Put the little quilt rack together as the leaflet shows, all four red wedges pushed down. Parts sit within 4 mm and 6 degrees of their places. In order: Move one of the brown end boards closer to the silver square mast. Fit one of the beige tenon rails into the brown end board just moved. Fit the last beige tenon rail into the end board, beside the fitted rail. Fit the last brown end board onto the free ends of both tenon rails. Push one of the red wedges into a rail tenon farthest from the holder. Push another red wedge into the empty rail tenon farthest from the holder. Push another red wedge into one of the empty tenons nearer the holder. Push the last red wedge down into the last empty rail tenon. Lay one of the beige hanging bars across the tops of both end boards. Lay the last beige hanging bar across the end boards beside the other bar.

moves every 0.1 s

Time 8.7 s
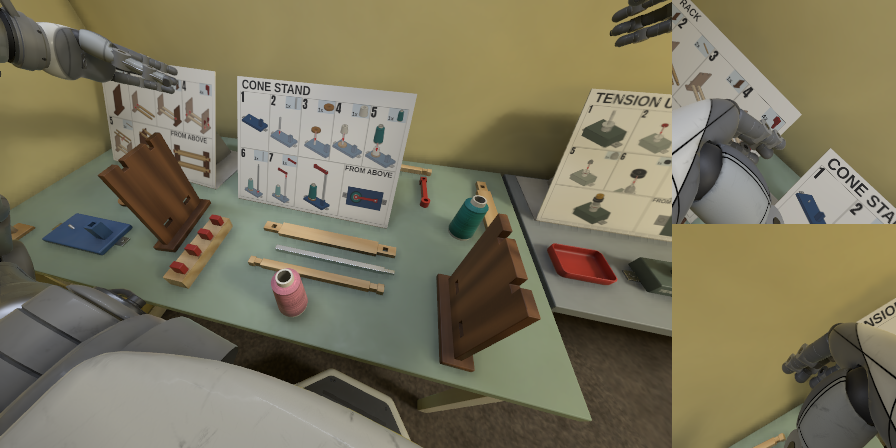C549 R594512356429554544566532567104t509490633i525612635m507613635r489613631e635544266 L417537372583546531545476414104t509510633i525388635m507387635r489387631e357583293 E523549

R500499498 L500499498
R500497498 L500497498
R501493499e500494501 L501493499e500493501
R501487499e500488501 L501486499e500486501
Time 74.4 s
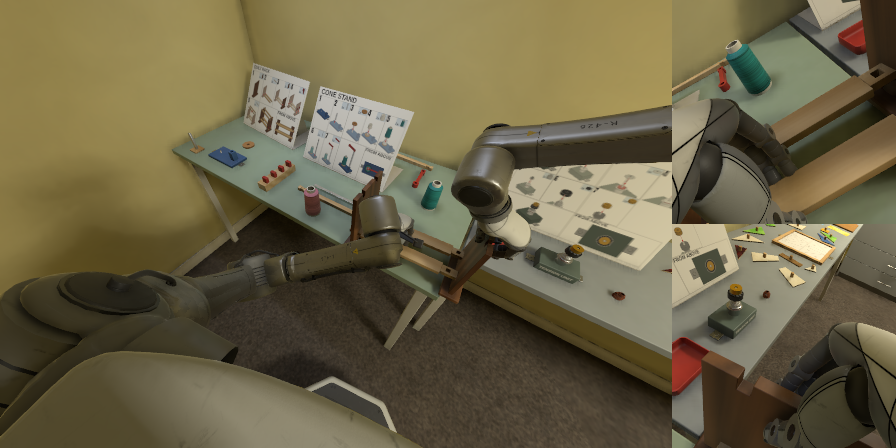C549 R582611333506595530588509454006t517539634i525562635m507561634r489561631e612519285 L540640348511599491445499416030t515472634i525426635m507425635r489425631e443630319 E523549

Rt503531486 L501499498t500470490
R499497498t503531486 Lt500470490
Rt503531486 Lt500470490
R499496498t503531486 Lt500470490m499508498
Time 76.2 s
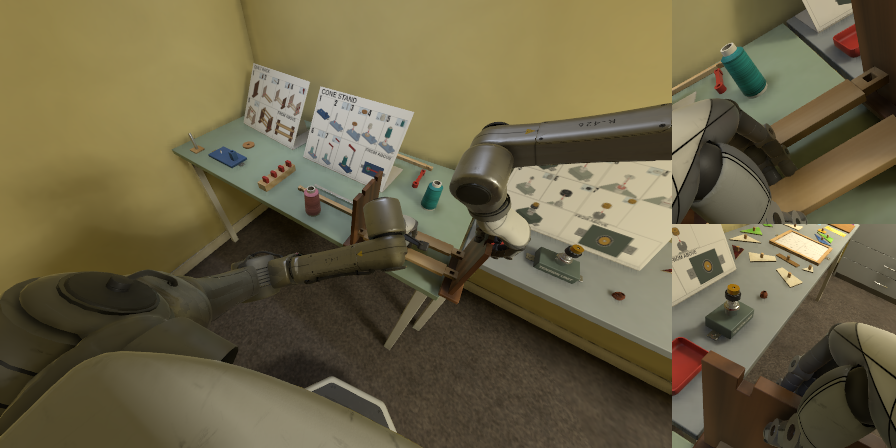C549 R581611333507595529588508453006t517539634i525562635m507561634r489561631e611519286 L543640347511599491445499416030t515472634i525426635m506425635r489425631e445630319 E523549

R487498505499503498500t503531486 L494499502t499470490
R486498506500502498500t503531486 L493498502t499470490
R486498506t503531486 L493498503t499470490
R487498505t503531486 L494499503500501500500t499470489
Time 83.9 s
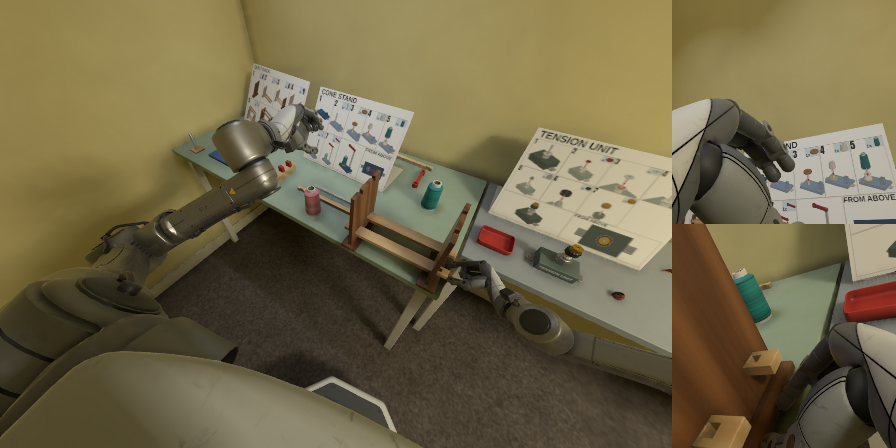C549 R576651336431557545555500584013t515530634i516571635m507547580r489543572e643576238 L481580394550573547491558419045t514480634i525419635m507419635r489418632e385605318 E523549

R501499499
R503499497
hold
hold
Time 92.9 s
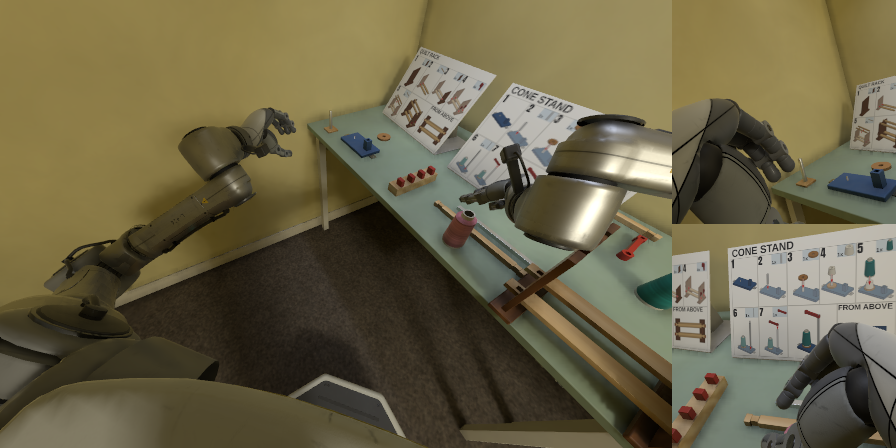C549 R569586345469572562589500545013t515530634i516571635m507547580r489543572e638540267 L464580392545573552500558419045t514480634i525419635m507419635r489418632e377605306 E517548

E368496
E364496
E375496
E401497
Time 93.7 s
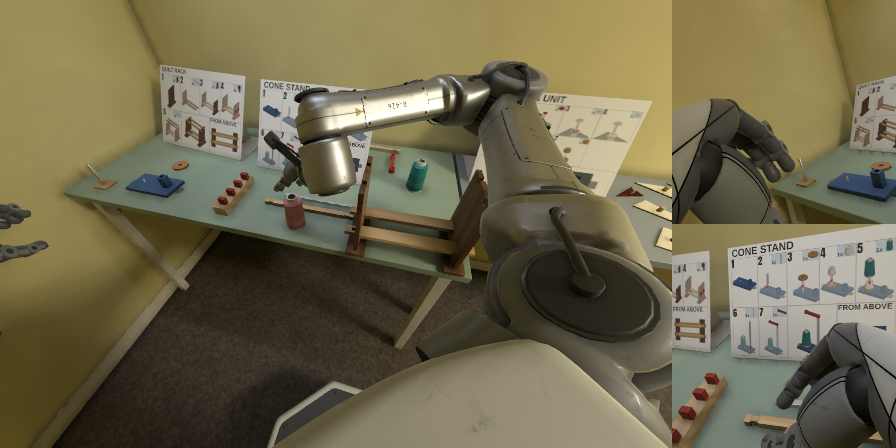C547 R463586363433572520529500596013t515530634i516571635m507547580r489543572e567540360 L357581318493573568559558444045t514480634i525419635m507419635r489418632e360606196 E470547

hold
hold
hold
R488505507493494500500
R475510516485489500500
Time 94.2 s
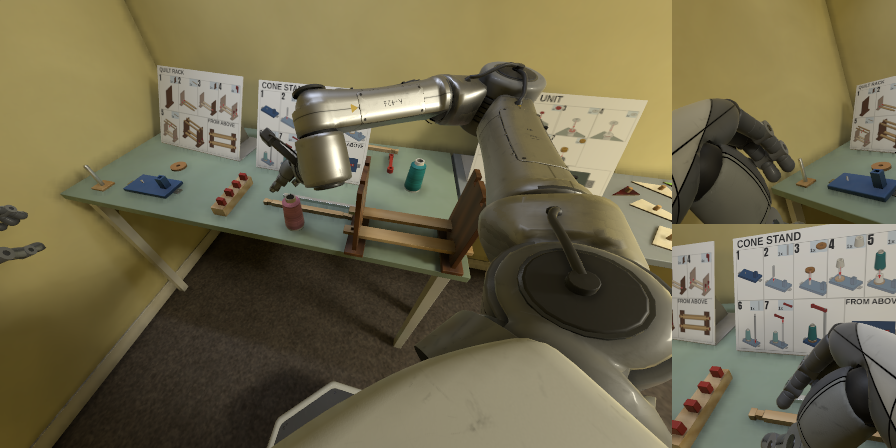C547 R460587364433572515525504597013t515530634i516571635m507547580r489543572e567541361 L356581318492573568560558444045t514480634i525419635m507419635r489418632e360606196 E470547

R466511525479485500500
R462509529477482500500
R458503531476481502500
R456498532478483503500
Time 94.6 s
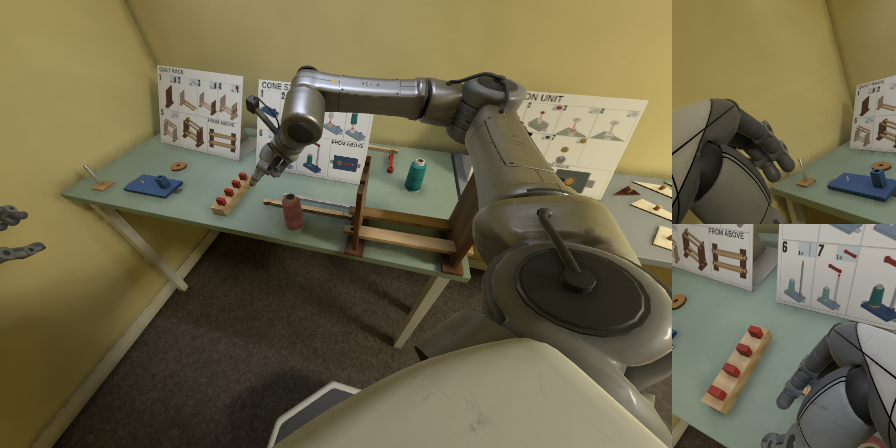C547 R442591375435570470500539592013t515530634i516571635m507547580r489543572e563545362 L356581318492573568560558444045t514480634i525419635m507419635r489418632e360606195 E470547

R454493528482486503500
R453492521488490502500
R455496510501500502500
R458503501514510502500
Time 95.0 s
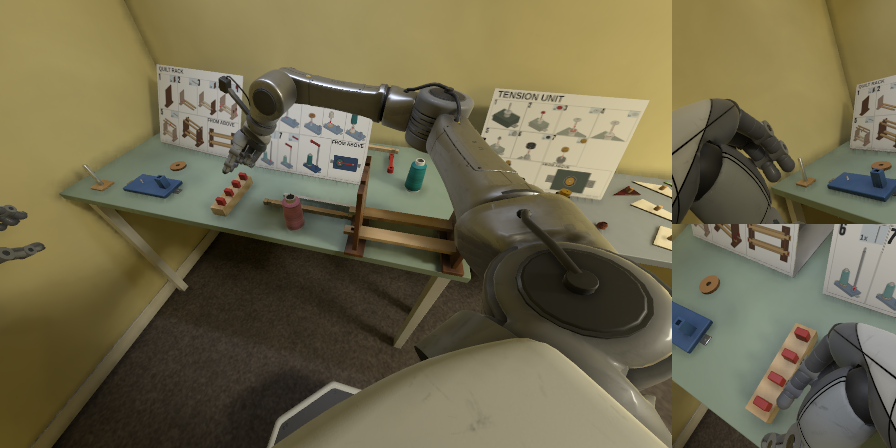C547 R423589381437566459492547588013t515530634i516571635m507547580r489543572e545551364 L356581318492573568560558444045t514480634i525419635m507419635r489418632e360606195 E470547

R467511495522516501500
R475519495525518501500
R481526497525518501500
R484529498524517501500
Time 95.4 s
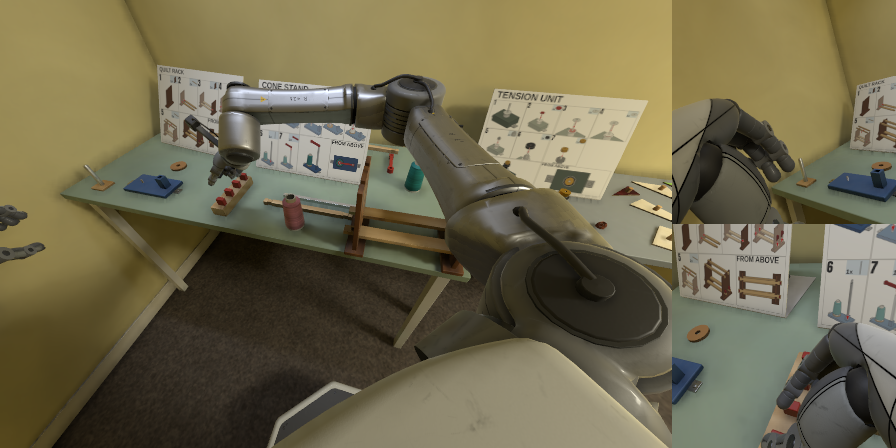C547 R412599382431572499514515598013t515530634i516571635m507547580r489543572e531546364 L356581318492573568560558444045t514480634i525419635m507419635r489418632e360606195 E470547

R488530499519514500500
R491529500513509500500
R495527501507505500500
R498523501
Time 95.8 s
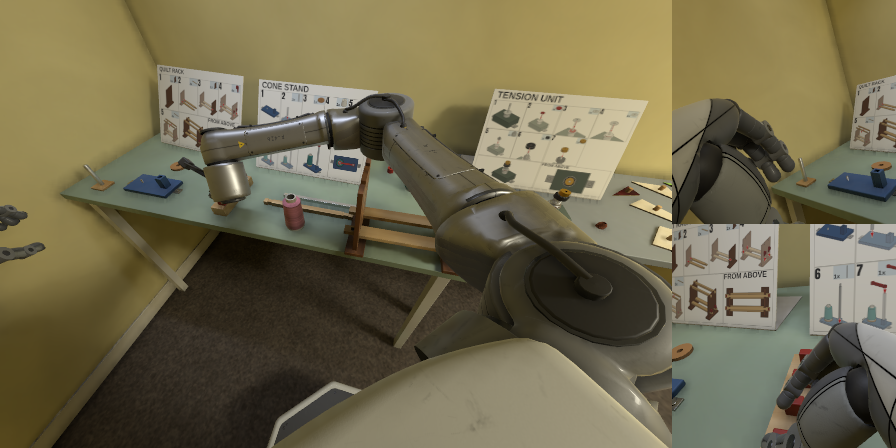C547 R409609383432571517525500597013t515530634i516571635m507547580r489543572e520553362 L356581318493573568560558444045t514480634i525419635m507419635r489418632e360606195 E470547

R500514500
hold
hold
hold
R502505500500499500500
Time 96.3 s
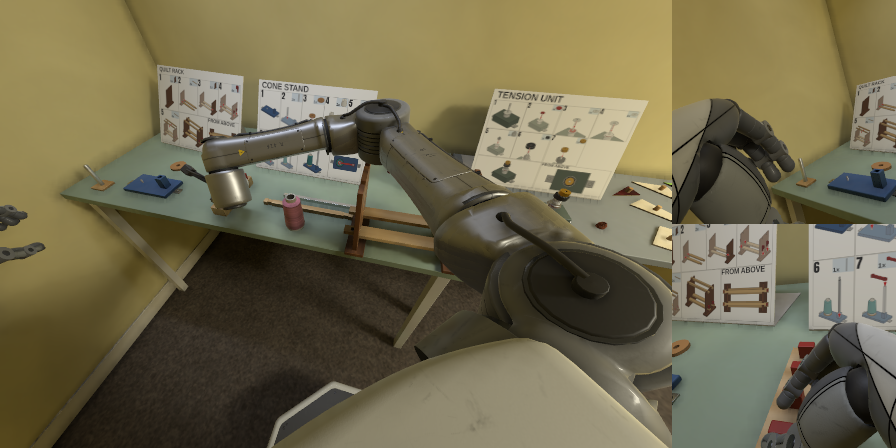C547 R408613383432571518526500597013t515530634i516571635m507547580r489543572e518555362 L356581318493573568560558444045t514480634i525419635m507419635r489418632e360606195 E470547

R502512500500498500500t500501500i500499500
R502515500t501505500i500496500
R501513500i500496500
R501507499t501504500i500495500
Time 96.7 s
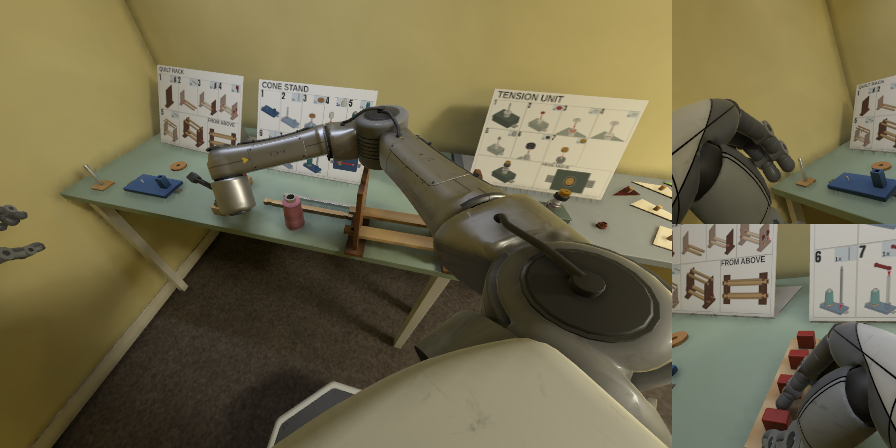C547 R409618383432571517524500597009t516533634i517569635m507547580r489543572e519558361 L356581318493573568560558444045t514480634i525419635m507419635r489418632e360606195 E470547

Rt500504500i500495500
Ri500495500
Rt500503500
Rt501504500i500500499
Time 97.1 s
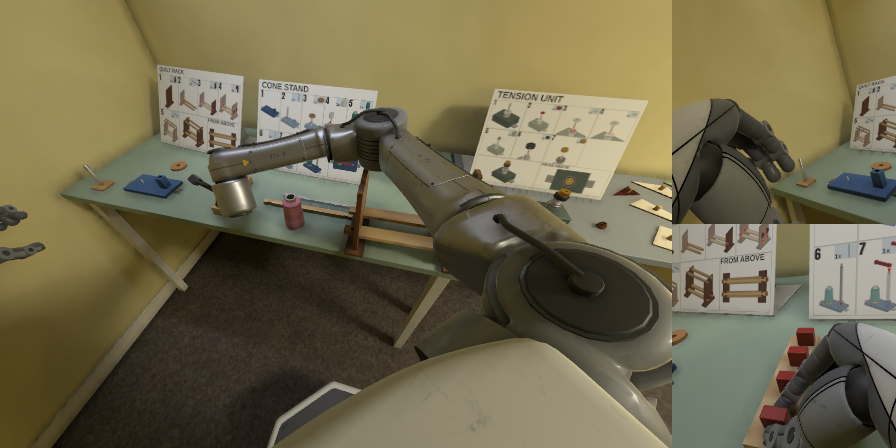C547 R409620383432571517524500597003t516537634i517565636m507547580r489543572e519559361 L356581318492573568560558444045t514480634i525419635m507419635r489418632e360606195 E470547

Rt500506498i501492497r500500499
Rt502517494i504480493m500500497r500500497
Rt503528488i506470487
Rt503530486i506469485m500500496r500500497
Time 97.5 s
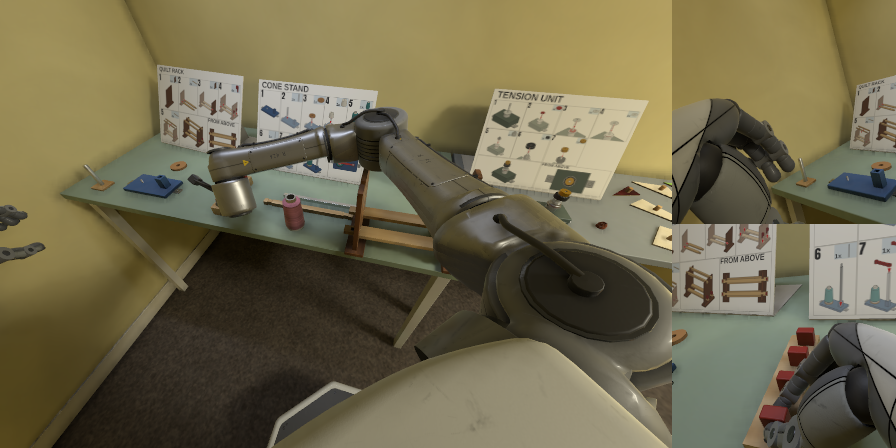C547 R409620383432571517524500597000t517539634i518563635m507547578r489543569e519559361 L356581318493573568560558444045t514480634i525419635m507419635r489418632e360606195 E470547

R501499499t503530486i505469484m500500497r500500497
R501497499t503530487i506469485m500500497r500500497
R501487499t503529487m500500497r500500497
R501474500499500501500t503529487m500500497r500501497
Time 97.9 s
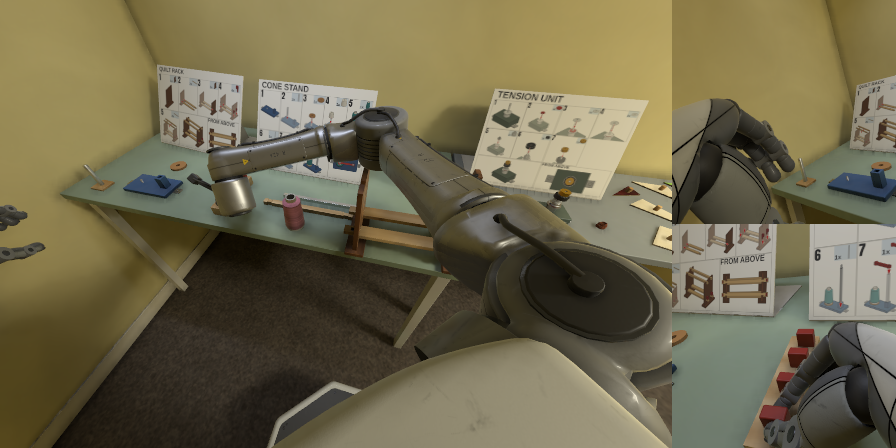C547 R409618383432571517524500597000t517539634i518563635m507547574r489544565e519558361 L356581318493573568560558444045t514480634i525419635m507419635r489418632e360606195 E470547

R503465500495501505500t503529487m500500497r500501497
R506462501489501509500t503530487m500500497r500501497
R513461503482501515500t504530487m500500497
R521459504477500520500t504530487m500500497r500501498
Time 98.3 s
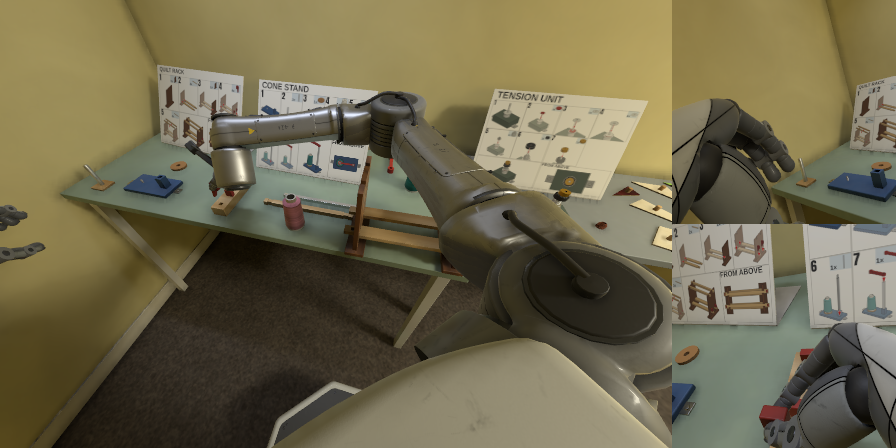C547 R410603383424564508525517595000t517539634i518563635m507548570r489545562e527552364 L356581318493573568560558444045t514480634i525419635m507419635r489418632e360606195 E470547

R532460503476499524500t504530486m500501498 L502499500
R540461502478498525500t504530486m500501498r500502499
R546465501481497525500t504530487
R549468499483496523500t504530487
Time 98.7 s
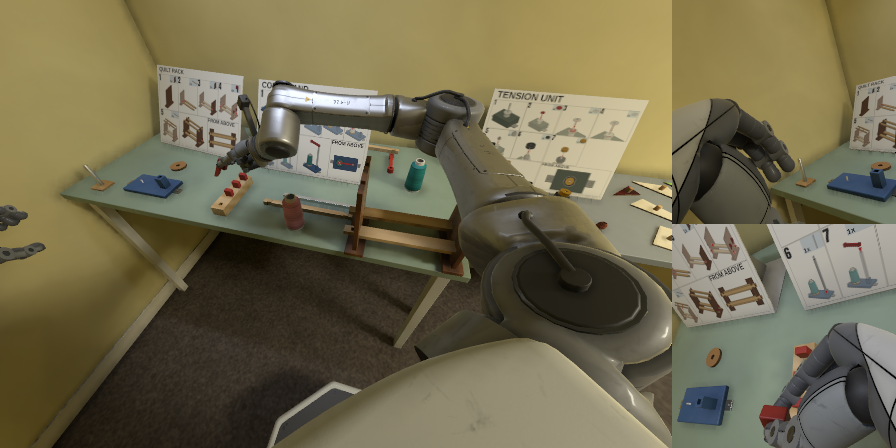C547 R424586383407534491511552585000t517539634i518563635m507549568r489547560e554554364 L356581318493573568560558444045t514480634i525419635m507419635r489418632e360606195 E470547

R552472498485496521500t504529487
R553474497488497520500t504530486
R554476496490498518500t504530487
R553477495492498516500t504530487
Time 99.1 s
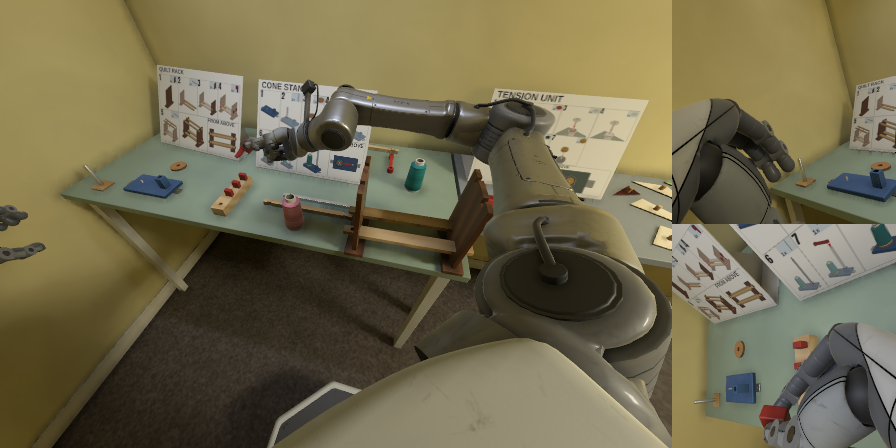C547 R443575382402508484493566575000t517539634i518563635m507549567r489547560e581554356 L356581318493573568560558444045t514480634i525419635m507419635r489418632e360606195 E470547

R553479495494499515500t504530487
R554480494495500513500t504530486
R555481493496500511500t504530486
R554481492497501509500t504530487
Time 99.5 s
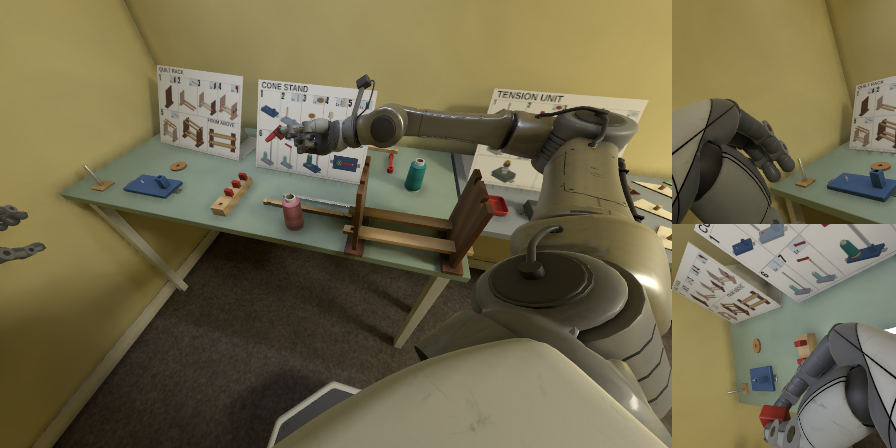C547 R465565380402488484481570568000t517539634i518563635m507549567r489547560e603554342 L356581318493573568560558444045t514480634i525419635m507419635r489418632e360606195 E470547

R554483492499501507500t504530487
R553484491500502506500t504529487
R553486491500502504500t504530487
R553486491500502502500t504530487
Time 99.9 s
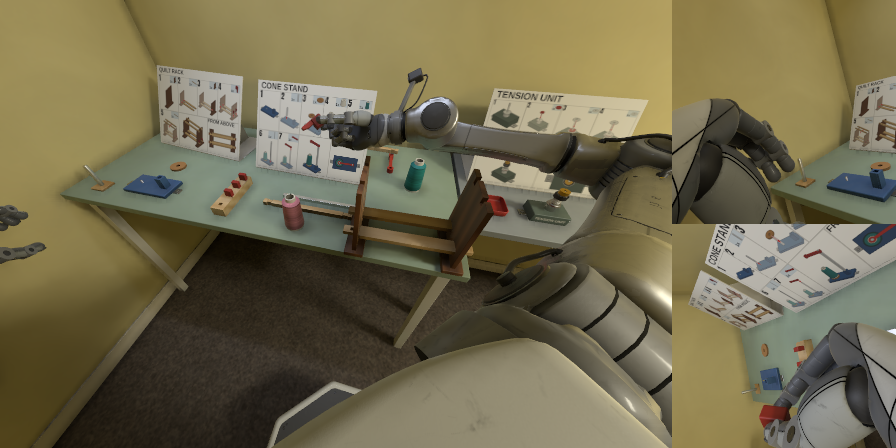C547 R490557377403480487477570568000t517539634i518563635m507549567r489547560e620557324 L356581318493573568560558444045t514480634i525419635m507419635r489418632e360606195 E470547

R555486490501502501500t504530487
R556487490502503499500t504530487
R558489490503503497500t504530486
R558490489504503495500t504530486
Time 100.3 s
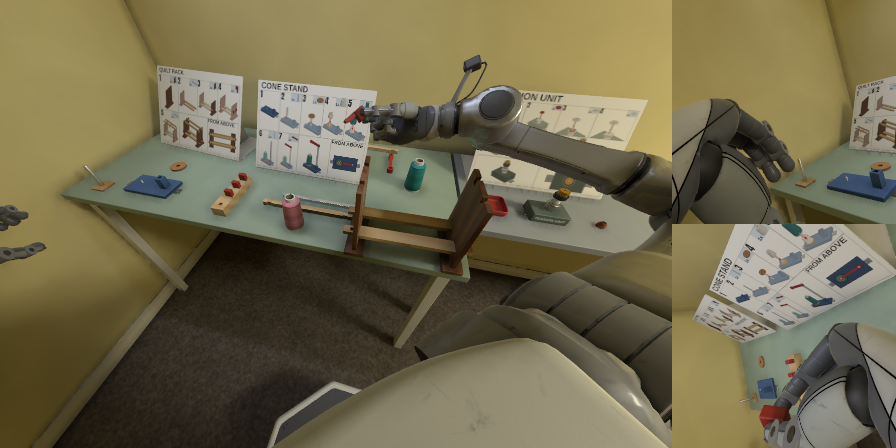C547 R510552374402482491480569570000t517539634i518563635m507549567r489547560e632560305 L356581318493573568559558444045t514480634i525419635m507419635r489418632e360606196 E470547

R558491489505503493500t504530486
R557492488506502490500t504530487
R558495488507502488500t504529487
R558497488507502486500t504529487
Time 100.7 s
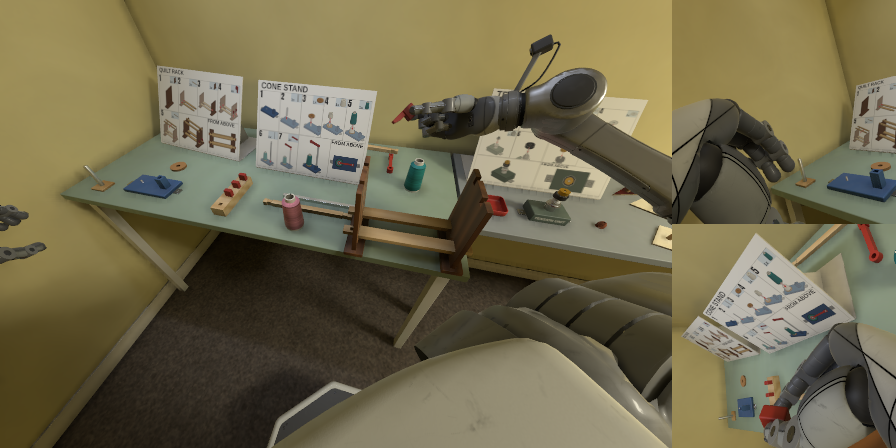C547 R537549369400496494493565576000t517539634i518563635m507549567r489547560e638565287 L356581318493573568560558444045t514480634i525419635m507419635r489418632e360606196 E470547

R557500487508501483500t504529487
R556503487510500481500t504530487e506499470
R556508487511498478500t504530487
R554512486512497476500t504529487e503503476
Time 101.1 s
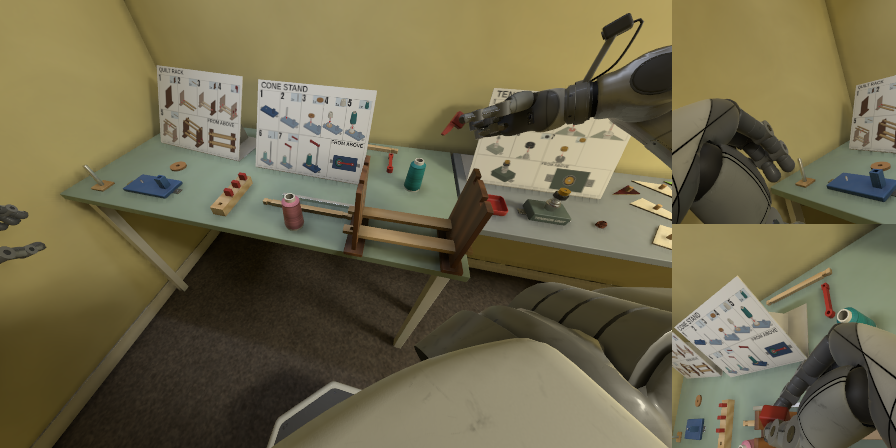C547 R560551365403523496510553584000t517539634i517563635m507549567r489547560e640566274 L356580318493573568560558444045t514480634i525419635m507419635r489418632e359606196 E470547

R551517486513496473500t504529487e500513483
R548523486513496472500t504530487
R541529488511495474500t504530487
R533534489509495479500t504530487
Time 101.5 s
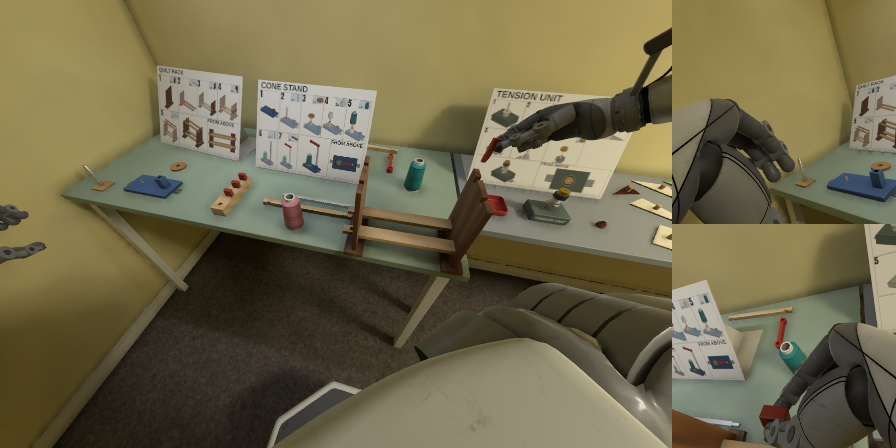C547 R578560360416554498520533592000t517539634i518563635m507549567r489547560e640571266 L356580318492573568560558444045t514480634i525419635m507419635r489418632e359606196 E470547

R526542490505497487500t504530486
R520550492t504530486
R510554494t504530486
R501555496500500499500t504530487
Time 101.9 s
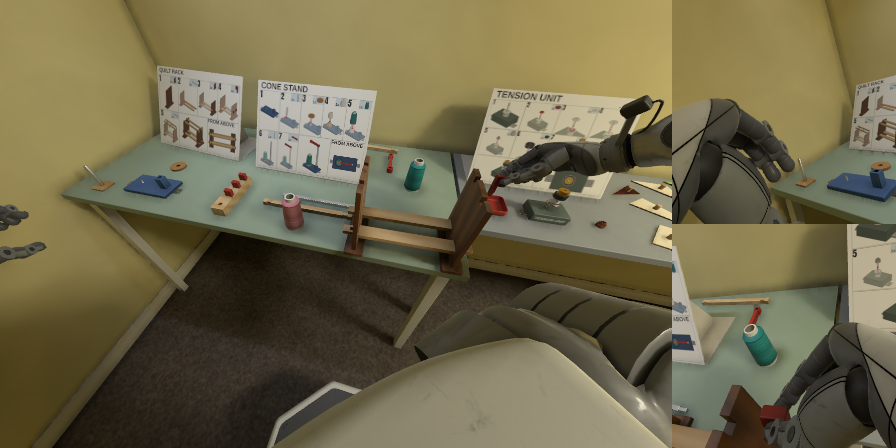C547 R588583357425566499521525595000t517539634i517563635m507549567r489547560e637582257 L356580318492573568560558444045t514480634i525419635m507419635r489418632e359606196 E470547

R492549499t504529487
R487541501t504529487
R487530501t504530487
R489521501t504530487
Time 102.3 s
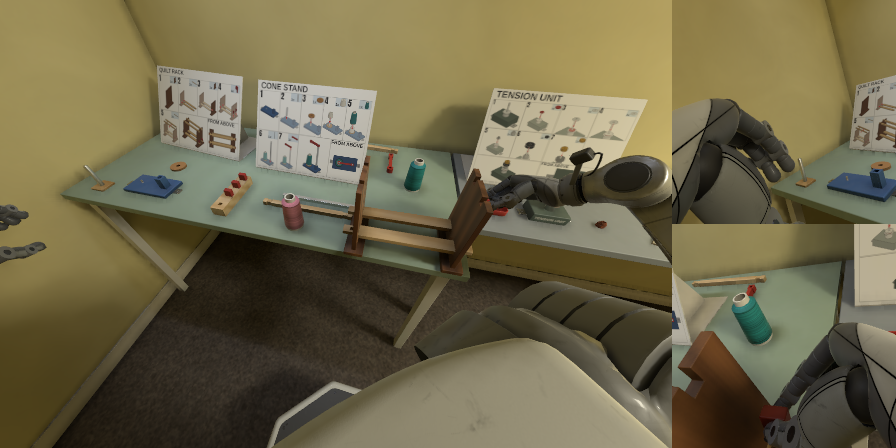C547 R584601357425567499521524595000t517539634i518563635m507549567r489547560e634592254 L356580318492573568560558444045t514480634i525419635m507419635r489418632e359606196 E470547

R494511500t504530487
Rt504530486
Rt504530486
R500499499t505530486
Rt505530487
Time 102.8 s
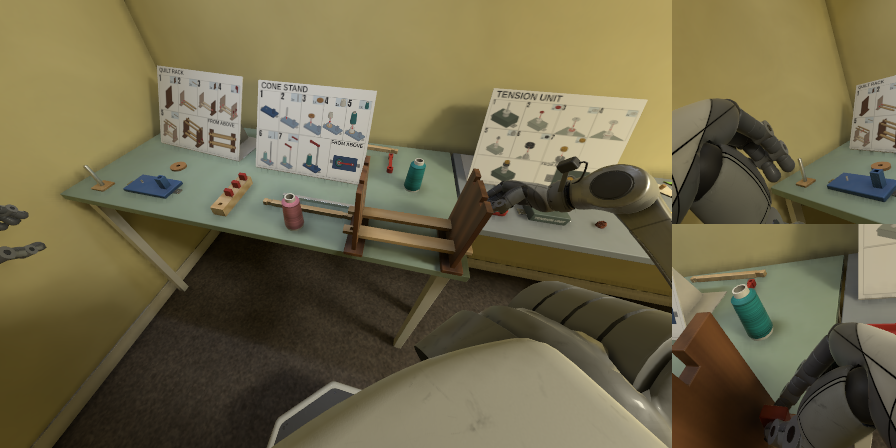C547 R583604358426567499521524595000t517539634i517563635m507549567r489547560e633593254 L356580318492573568560558444045t514480634i525419635m507419635r489418632e359606196 E470547

Rt505529487
Rt505529487
R499499499t505530487
Rt505530487
Rt505530487
Rt505530486
Rt505530486
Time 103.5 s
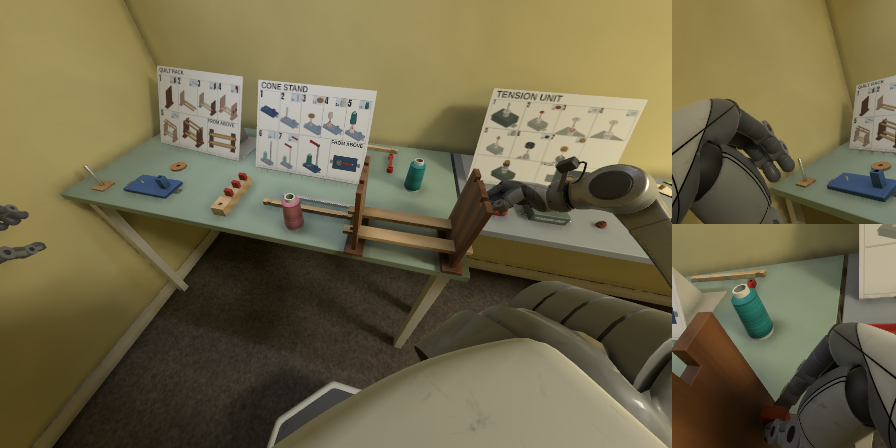C547 R582604358426567499521524595000t517539634i518563635m507549567r489547560e633593254 L356580318492573568560558444045t514480634i525419635m507419635r489418632e359606196 E470547

R499499498501501500500t505530486
R497501497502503501500t505530486
R497503497503504501500t505529487
R498504498t505529487
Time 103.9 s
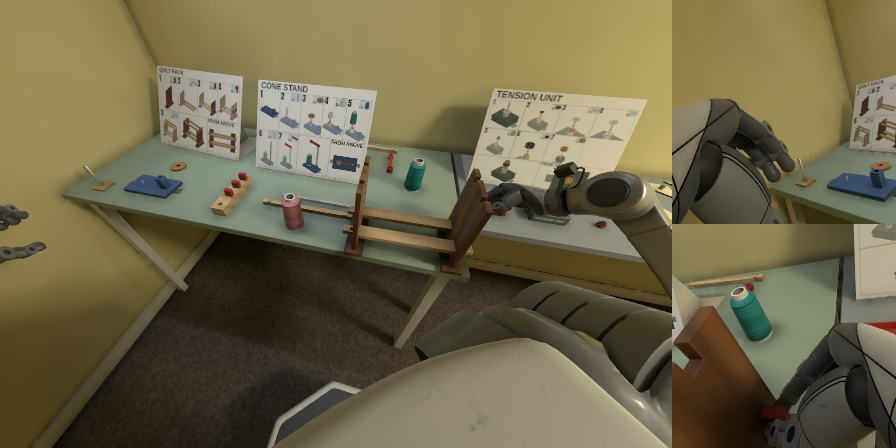C547 R581605357425566504524522594000t517539634i517563635m507549567r489547560e632595252 L356580318492573568560558444045t514480634i525419635m507419635r489418632e359606196 E470547

R499503499t505529487
R500502500t505529487
R501501501t505529487
R501500502t505529487
